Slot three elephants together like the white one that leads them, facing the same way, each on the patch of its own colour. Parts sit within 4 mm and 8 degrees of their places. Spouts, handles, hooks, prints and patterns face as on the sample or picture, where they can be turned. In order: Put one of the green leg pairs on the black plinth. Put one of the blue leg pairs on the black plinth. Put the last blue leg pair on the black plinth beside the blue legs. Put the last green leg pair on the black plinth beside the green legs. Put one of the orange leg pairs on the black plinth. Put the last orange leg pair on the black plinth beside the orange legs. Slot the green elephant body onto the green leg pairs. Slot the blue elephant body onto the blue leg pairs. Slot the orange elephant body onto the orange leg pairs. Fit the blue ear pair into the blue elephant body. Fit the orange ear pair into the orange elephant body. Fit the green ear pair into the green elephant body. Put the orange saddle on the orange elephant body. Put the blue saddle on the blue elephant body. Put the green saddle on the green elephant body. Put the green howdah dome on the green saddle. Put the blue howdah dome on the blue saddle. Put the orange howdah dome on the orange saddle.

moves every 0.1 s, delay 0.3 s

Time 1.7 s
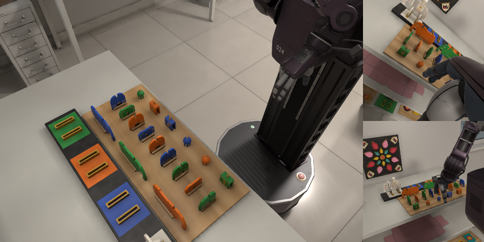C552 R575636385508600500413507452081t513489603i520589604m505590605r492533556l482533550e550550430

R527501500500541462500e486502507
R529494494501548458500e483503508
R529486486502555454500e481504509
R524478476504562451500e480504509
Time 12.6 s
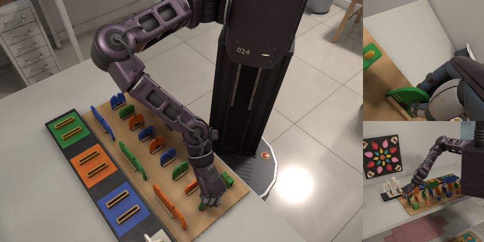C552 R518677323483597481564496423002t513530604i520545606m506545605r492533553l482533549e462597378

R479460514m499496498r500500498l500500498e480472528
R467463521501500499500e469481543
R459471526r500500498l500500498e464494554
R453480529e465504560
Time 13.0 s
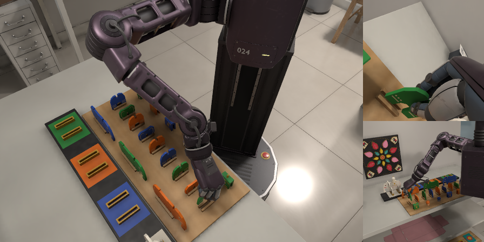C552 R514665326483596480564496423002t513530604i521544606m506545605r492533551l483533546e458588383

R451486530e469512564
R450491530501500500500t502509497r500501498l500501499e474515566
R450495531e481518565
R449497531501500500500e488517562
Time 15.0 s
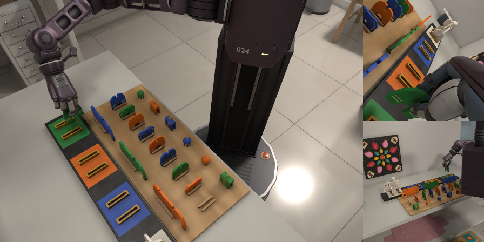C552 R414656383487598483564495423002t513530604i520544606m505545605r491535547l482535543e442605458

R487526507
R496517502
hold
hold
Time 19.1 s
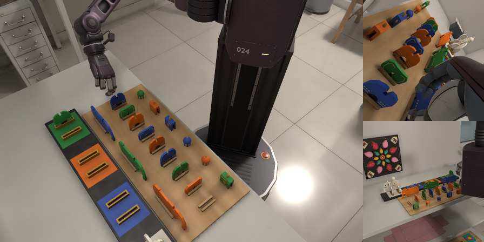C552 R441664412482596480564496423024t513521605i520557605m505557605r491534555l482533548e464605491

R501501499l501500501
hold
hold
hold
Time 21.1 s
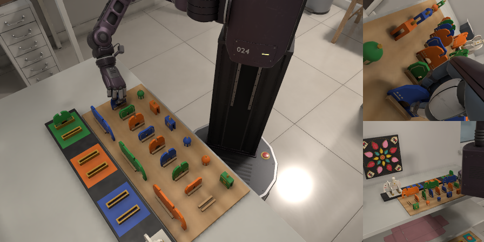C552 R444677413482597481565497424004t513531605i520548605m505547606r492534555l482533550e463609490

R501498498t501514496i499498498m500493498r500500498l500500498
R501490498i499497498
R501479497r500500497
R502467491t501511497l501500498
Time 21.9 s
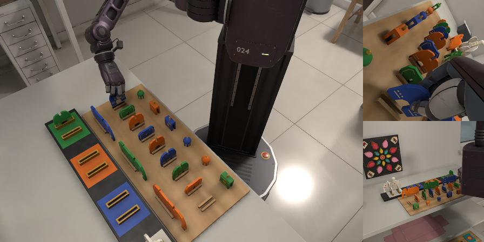C552 R444667411482597481565497424002t513532605i520547605m506546606r492534552l482533547e463605490

R507483446m498493496r500500498
R508490444500500499500
R509495443
R509498443500501499500m500494497r500501498l500501499
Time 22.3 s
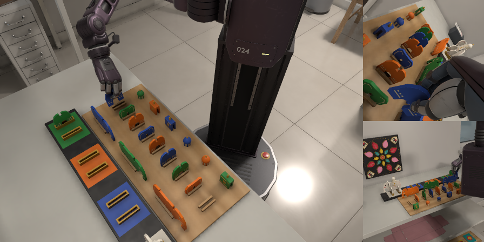C552 R446655394483597482565497424002t513532605i520547605m506546606r492534550l482533545e452601478

R508500443
R508502443500500500500
R509503443501500500500
R509503443
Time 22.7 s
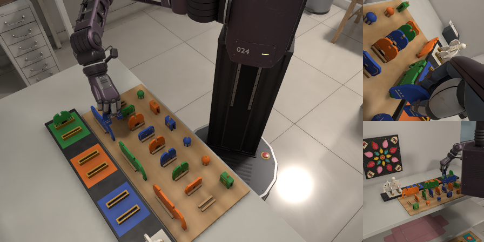C552 R449654372485597483565497424002t513532605i520547605m505545605r492534548l482534544e442600458

R509504444500500499500e494500443
R508507445e499500443
R507511446500500500500e503500444
R507518451
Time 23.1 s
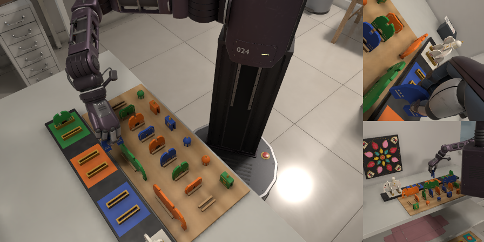C552 R453655350486598484565497424002t513532605i520547605m505545605r492534548l482534543e438601435

R506523458500500500500
R504526473
R502524487
R500516496
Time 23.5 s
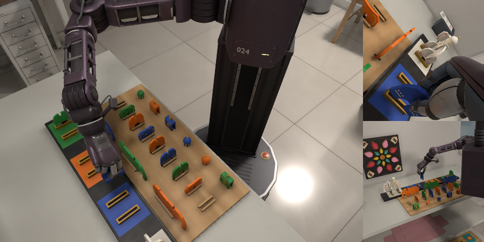C552 R456660330487598485565497424002t513532605i520547605m505545605r492534548l482534543e441603414

hold
hold
hold
hold
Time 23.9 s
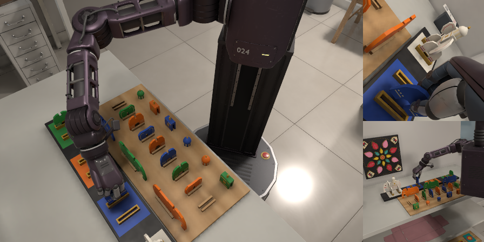C552 R456669324487598485565497424002t513532605i520547605m505545605r492534548l482534543e442606410

R501499501
R502499502
R502498502
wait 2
Rt499511496r500501499l500501499
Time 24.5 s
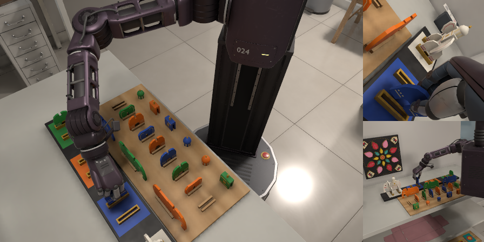C552 R457668324487598484565497424002t513532605i520547605m505545605r492534548l482534543e442606410

hold
R501500501
R501502501502496503500
R501505501504492506500
R501506500503493505500
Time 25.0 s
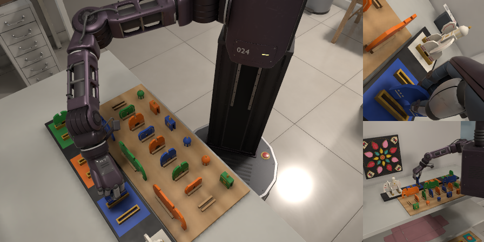C552 R456668324487598484565497424002t513532605i520547605m505545605r492535547l482535542e442606410

R501506500
R500504501500499501500
R500503500
R502502501498500504500
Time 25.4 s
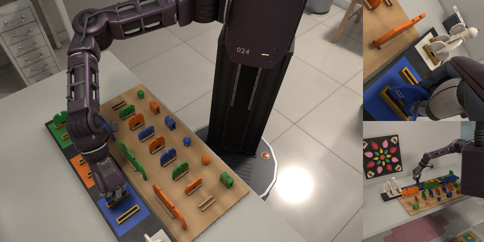C552 R456670325483598487570503429002t513532605i520547605m505545605r492535547l482535542e443607408

R504503502495500506500
R504503503495500506500
R503504502
R501504500500500500500
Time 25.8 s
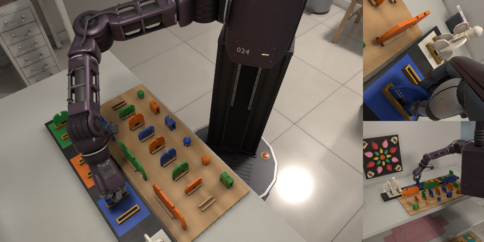C552 R456672325480597485571504429002t513532605i520547605m505545605r492535547l482535542e443607409

R500505500502500498500
hold
R501500500
hold
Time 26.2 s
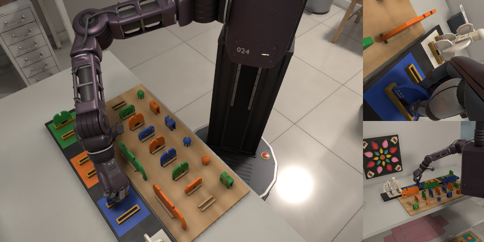C552 R457674325477596482570504429002t513532605i520547605m505545605r492535547l482535542e443607409

hold
hold
hold
R501500500
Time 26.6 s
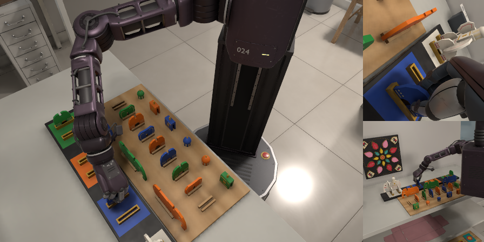C552 R456674325478596483571504429002t513532605i520547605m505545605r492535547l482535542e443608409

R501501500
Rm499493497r499501500
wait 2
Rt500506498i500498499m500496498
R501500500t500501500i500499500m501500500
Rt500498500i500502500m500502500
R501498500t500497500i500504500m500504500
R501485500t500491499i501510500m500510500r500500501l500500501e499491501
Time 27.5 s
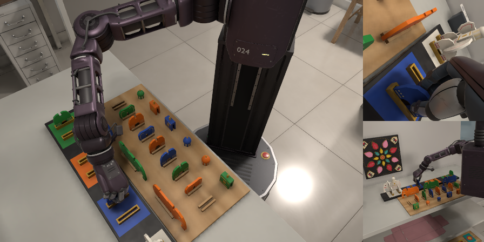C552 R457674325478596483571504429003t513531605i520547605m505545605r491536547l482535542e443608409

R503470502t500490499i500510500m500511500r501497503l500499503
R514464513499501499500t500493499i500506500r500498505l501498505
R526470526499502498500m500503500r500499503l500499503
R537481536499503498500r500500502l501498503
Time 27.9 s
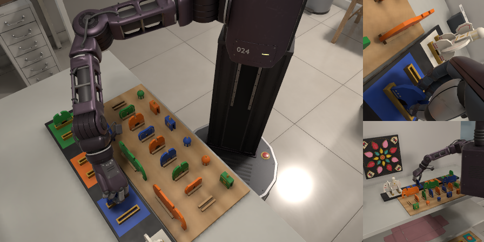C552 R457669325478596483571504429020t513523605i521556605m505555605r491535548l481535544e442605409

R542492540499503498500t500501500r500501503l501499502
R545500541499503497500l501499502
R545502541499503497500r500500502
R543506539499503497500l500500501
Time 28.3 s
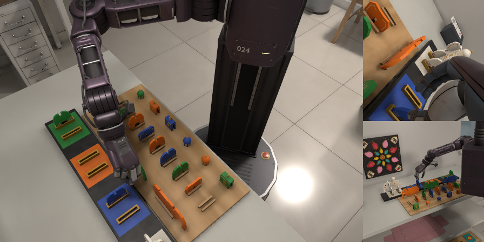C552 R469661337479596482568501427025t513520604i520558605m505558605r492534552l482532548e439601420

R540509536499502498500r500500501
R530515527499501498500r500500501
R520517518499501498500
R510513508
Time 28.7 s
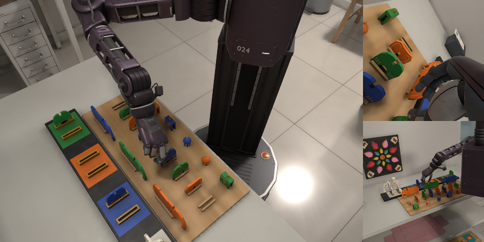C552 R485663352482596481565498424024t513521604i520558605m505558605r492534554l482532549e438603428

hold
hold
R501500500
hold
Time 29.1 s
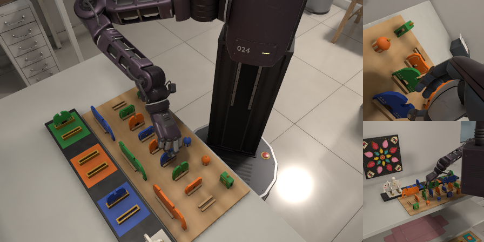C552 R490668357483597480565496424024t513521604i520558605m505558605r492534555l482532550e439606429

hold
hold
R501509500t500504500i500496500m500495500
R501517500500500501500
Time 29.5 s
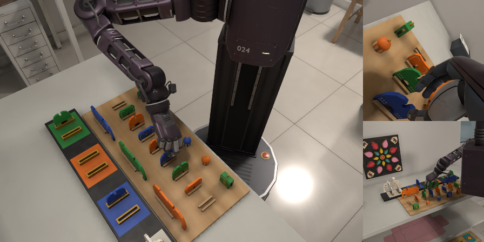C552 R490668357483597480565496424024t513521604i520558605m505558605r492534555l482532550e439606429

R500521500t500504500i500496500m500495500
R500518499t500503500i500496500m500495500
R501513500t500503500i500496500m500495500
R501508500t500503500i500495500m500495500
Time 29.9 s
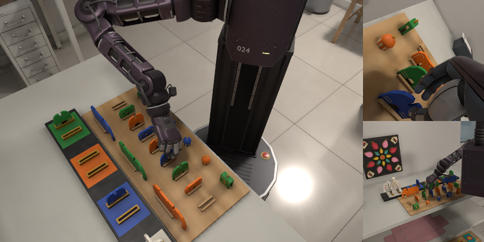C552 R490673357482596481565496424016t513525604i520554605m505553605r492534555l482532550e439608428

R501504500t500504500i500495500m500495500
Rt500504500i500495500m500495500
Rt500504500i499495500m500495500
Rt500499500i499495500m500500499
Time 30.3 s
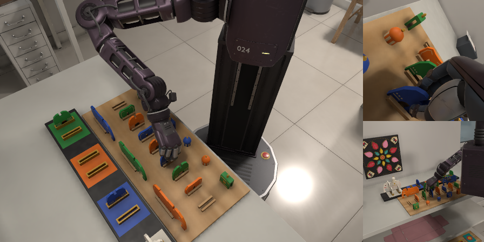C552 R490677357482596481565496424006t513529604i520548605m505547605r492534555l482532550e439610427

Rt500505498i499499499m500498498
R501498500t501510496i499498498m500496497r500500498l500501498
R501491500l501500498
R500480499i499497498r500500498l501500498
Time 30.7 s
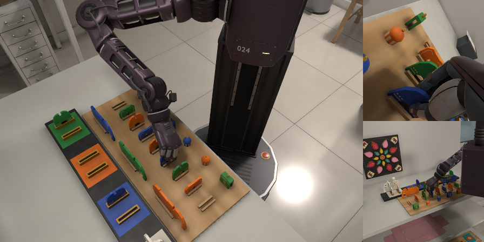C552 R490677357482596480565496424004t513529605i520545606m505545605r492534555l482532550e439610427

R498467496501500500500t501508498i499496499m499495498r500500498l501500498
R496458491501500499500r500500498
R490457481501500499500r500500498l500500498
R484462472501500499500
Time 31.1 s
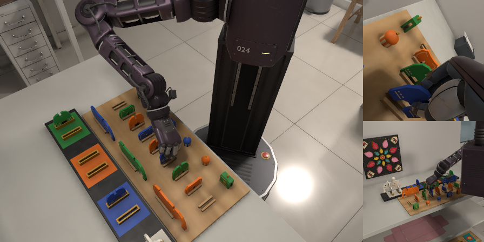C552 R489670357482597481565497424002t513531604i520546605m506545605r492534553l483533547e439607428

R479473462501500499500t500508497r500500498l500500498
R476484457501500499500
R474495453501500499500m500496498r500500498l500501499e504494470
R473502453
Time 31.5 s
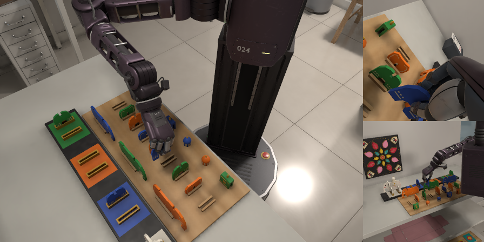C552 R484655347484597482565497424002t513531604i519546605m505545605r492534550l482533545e439601425

R473509454500501499500
R474515456501501499500r500501499l500501499
R477521461
R482526468500500500500
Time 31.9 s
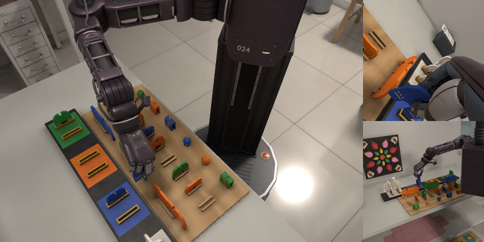C552 R473655328486598484565497424002t513530604i519546605m505545605r492534549l482534544e441601413

R489528479500500500500
R494525490t500508498r499501499l500501500
R498515497
R500506500
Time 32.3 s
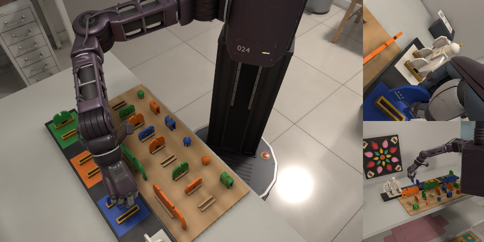C552 R466665315487598485564497423002t513530604i519546605m505545605r492535548l482534543e446606401

hold
hold
R502503502499496501500
R503506502498492502500
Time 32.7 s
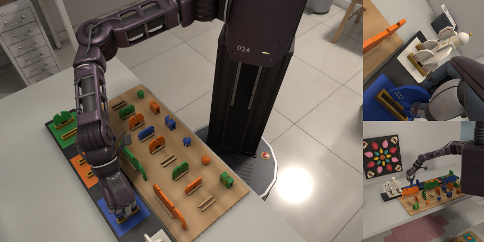C552 R465669314487598485564497423002t513530604i519546605m505545605r491536547l482535543e446608400

R502507502
R501506501
R501504500
R501503500499500501500
R502502501497500504500e498496502
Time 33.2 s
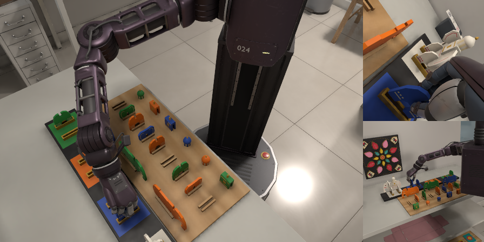C552 R465671314486597482569497428002t513530604i519546605m505545605r491536547l482535543e447610400

R503503503495500506500
R504503503496500505500
R503504502
R502506501500500500500
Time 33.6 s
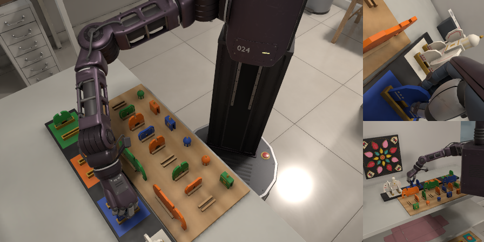C552 R465672314483596480570497428002t512530604i519546605m505545605r491536547l482535543e446610401

R501507501502499498500
hold
hold
hold
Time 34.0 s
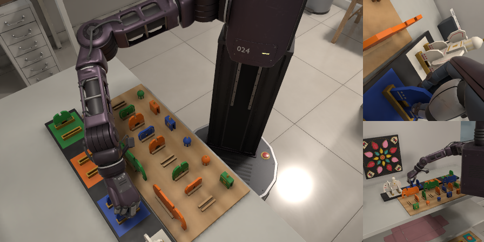C552 R465674314481595477570497428002t511530604i519546605m505545605r491536547l482535543e446610401

R502497501
R502493501t503509497m500497499
R501489501
R501487501
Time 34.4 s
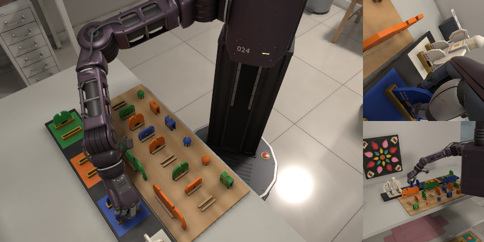C552 R465674314482596478570497429002t511530604i519545605m505544605r491536547l482535543e446610401

R501490501
Rm499495498
hold
R501499500
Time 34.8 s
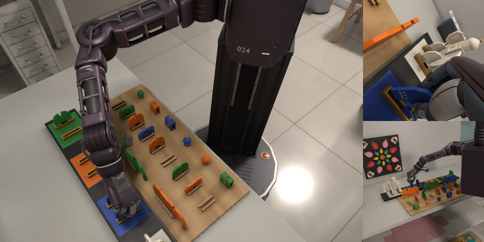C552 R466670314482596478570497429002t512531604i519546605m506545606r491536547l482535543e446609401

hold
R502499501498500501500
R502500502494501504500
R503500503492501506500
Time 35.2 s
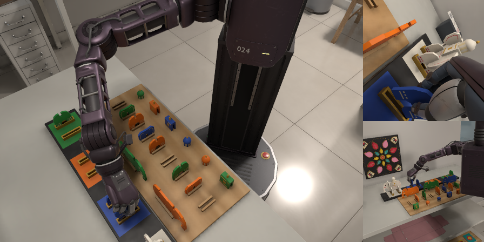C552 R466670314482596478570497429002t512531604i519546605m505545606r491536547l482535543e446609401

R504500504491501507500t503508498
R503499503492500506500
Re498496504
hold
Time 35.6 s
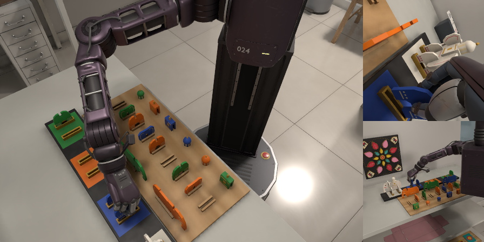C552 R466670315477593471570495429002t512531604i519546605m505545606r491536547l482535543e445608404

hold
R502500500
hold
R502502500502498502500
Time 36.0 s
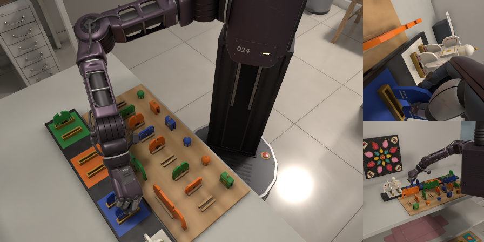C552 R466670315473590466570494429003t512530604i519546605m505544605r491536547l482535543e444607405

R502504499504496504500
R502505499
R501504499
R501504501
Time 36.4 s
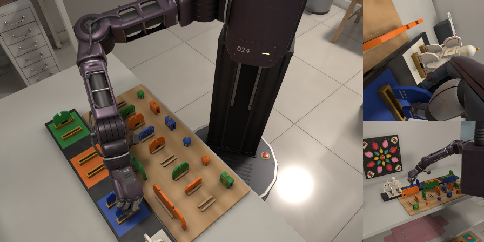C552 R466671315472590468572497431003t512530604i519546605m505544605r491536547l482535543e445607403

R501503501499500501500
R502503501497500504500
R503503502495500506500
R503504502496500505500
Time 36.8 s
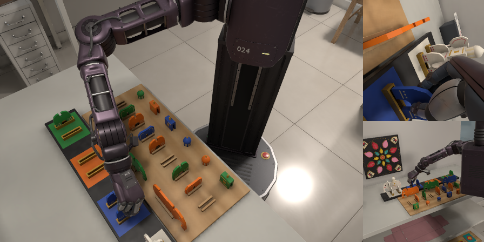C552 R466673315471590468573499431003t512530604i519546605m505544605r491536547l482535543e445608403

R503505502
R502506501500500500500
R501506501501500499500
R501504501
